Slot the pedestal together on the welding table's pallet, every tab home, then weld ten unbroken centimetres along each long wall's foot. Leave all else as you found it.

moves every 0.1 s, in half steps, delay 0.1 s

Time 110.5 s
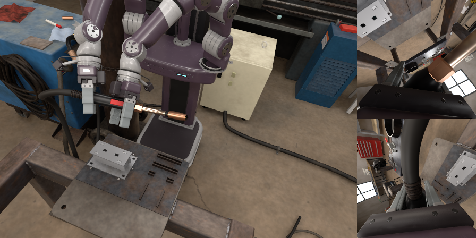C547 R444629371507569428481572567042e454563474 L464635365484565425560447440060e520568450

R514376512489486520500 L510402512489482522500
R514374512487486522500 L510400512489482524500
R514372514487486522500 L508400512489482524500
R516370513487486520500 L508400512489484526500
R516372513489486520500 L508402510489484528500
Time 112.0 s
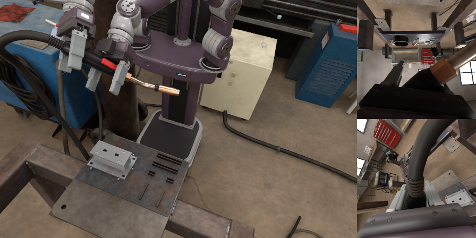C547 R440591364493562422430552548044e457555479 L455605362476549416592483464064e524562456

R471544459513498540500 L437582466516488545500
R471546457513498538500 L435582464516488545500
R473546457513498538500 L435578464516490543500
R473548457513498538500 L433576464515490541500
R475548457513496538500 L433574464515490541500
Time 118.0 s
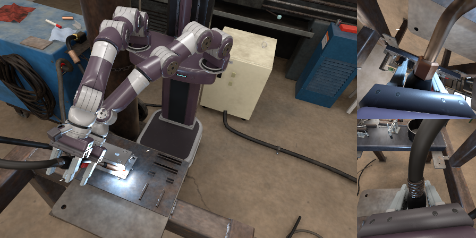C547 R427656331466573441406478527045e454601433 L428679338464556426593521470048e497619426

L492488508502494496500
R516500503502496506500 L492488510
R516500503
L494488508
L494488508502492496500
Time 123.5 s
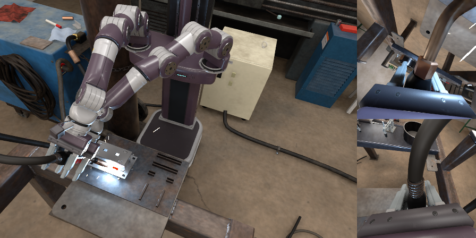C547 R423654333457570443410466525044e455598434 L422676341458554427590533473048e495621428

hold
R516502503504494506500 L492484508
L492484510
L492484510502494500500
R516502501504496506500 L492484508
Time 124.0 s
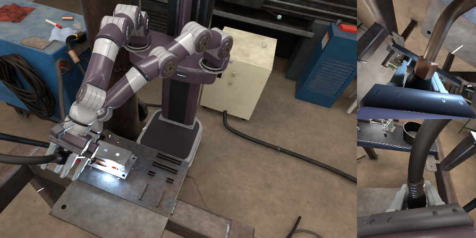C547 R423654334456570443410464525044e455598434 L421676342458554427590534473048e495621428

R516502501 L492484508
L492482510502494500500
R514502504504494506500
L492482510
L492484510502494500500
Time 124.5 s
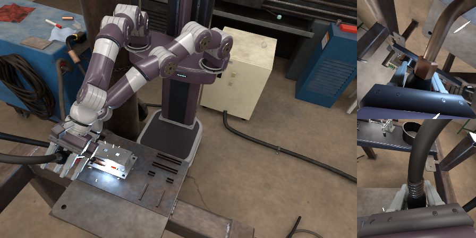C547 R423653334455569443411463525044e456598434 L421676342457554427590535474048e495620428

R514504502504494506500 L492484508
L492482508
L492482508502494500500
R516502503504494506500 L492482510
hold
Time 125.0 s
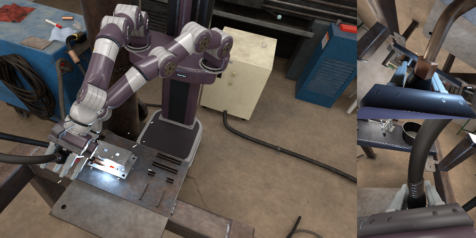C547 R422653334455569443411462525044e456598434 L420676342457554428589536474048e495621428

hold
R516504501
hold
hold
L492482508502494500500
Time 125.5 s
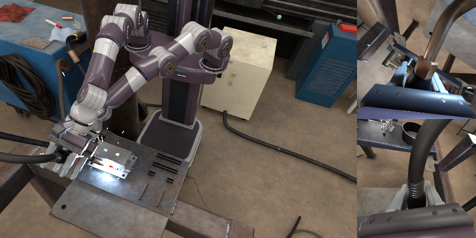C547 R422653334455569443411461525045e456598435 L420676342457554428589537474048e495621428

hold
R514504502 L492482508
R514504502504496506500 L492482508502494500500
R514502502 L490482508
hold
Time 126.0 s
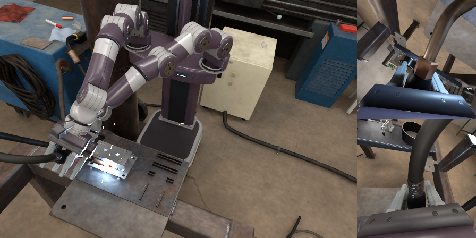C547 R422653334454569444411460524045e456598435 L420676343456554428589538474048e495621428

L492482508500494500500
R516502501502496506500 L492482508
L492482508502494500500
R514502502504494506500 L492480508502494500500
Re506522494 L492480508502494500500
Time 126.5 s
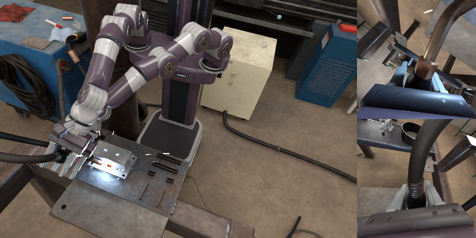C547 R422653334453568444412459524045e456598435 L419675343456553428589539475048e494621428

L492480508
L492482508
R514502502504496506500 L492482508502494502500
L492482508
R516502501504496506500 L492482508
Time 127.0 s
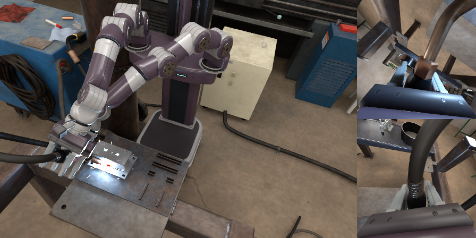C547 R421653334452568444412458524045e456599435 L418675343455553428588540475048e494621428

R514502502
L492480510
R514502504504494506500 L492480510502494500500
L492480510502494502500
hold
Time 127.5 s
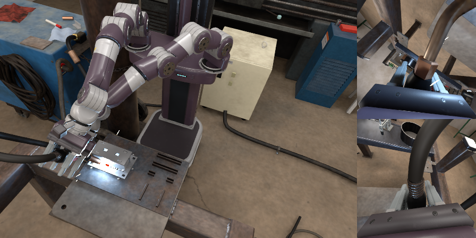C547 R421653335452567444413457523044e456598435 L418675343455553428588541476048e494621429

R516504501504496506500 L492482508
R514504502
L492480508502494500500
R516502501504494506500 L492480508
R516502503 L492478508502494502500
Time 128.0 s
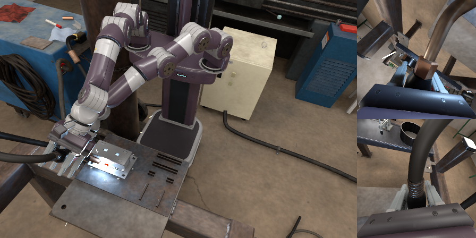C547 R421653335451567444413456523044e456598435 L417675344454553428587542476048e494622429

L492480508
R514502502504496506500 L492480508
R514504502 L492480508
R516504501504496506500 L492480508502494500500
R516504503 L492480508
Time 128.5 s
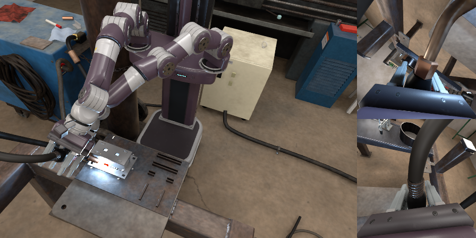C547 R421653335450567444414455523044e456598435 L417675344454552428587544476048e494622429

R516502503504496506500 L492480508502494500500
L492480508
R516504501504496506500 L492480508502494500500
R516504501 L492480508
R516504503 L492480508502494500500
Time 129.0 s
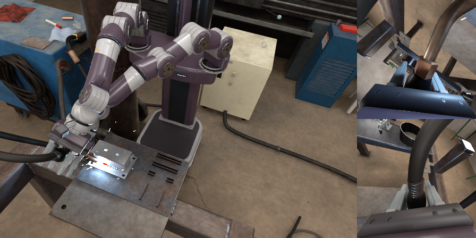C547 R420653335449566444415453522044e456598435 L416675344454552428586545477048e494622429

R514504504504496506500 L492480508
L492480508502496502500
L492480508
L492480508
R514504504504494506500
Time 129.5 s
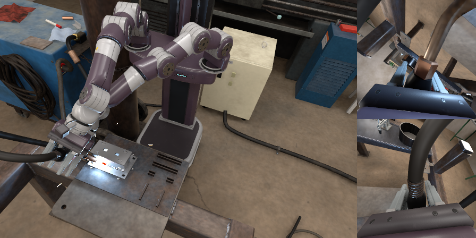C547 R420652336449565444415452523044e456598435 L416674344453552429586546477048e494622429

L490480508502494502500
R514504504506496506500 L492478508
L492480508
hold
hold
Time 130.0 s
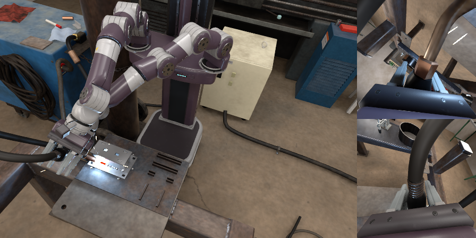C547 R420652336448565445416451522044e456598435 L415674345452551429585547477048e494623429

R512496498 L490472502
R508490494 L486466498502494502500
R506488490 L484462493508488510500
R506488490 L486464490515482522500
R508490492 L488466490517478529500
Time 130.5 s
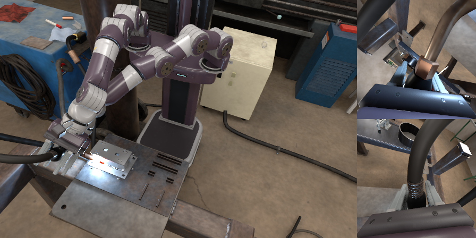C547 R418650334448566445415451520044e456599434 L413672344453552429584551482049e492621428

R510490496500498504500 L492468492519476531460
R510490498 L494468494521476531490
R508488500 L496470496521476531490
R506488500 L498470494521476531490
R504488502 L496468494521476531490
